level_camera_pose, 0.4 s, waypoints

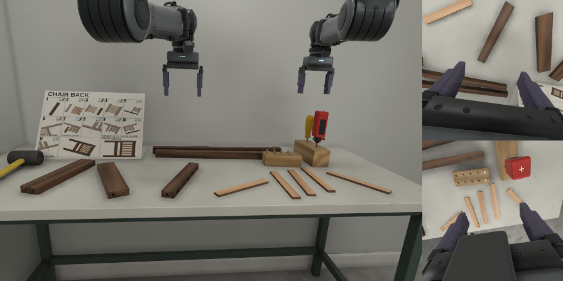R 392 38 964, 0 100 0, 100 0 7, 94. L -89 53 816, 0 100 0, -100 0 -7, 94. Base. Camera 349, 1 25 97, 100 -4 0
R598510491500600500600500507094 L478513454500600500400500493094 B500500500

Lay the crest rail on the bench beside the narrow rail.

R598509492500600500600500507094 L478513455500600500400500493094 B580531400
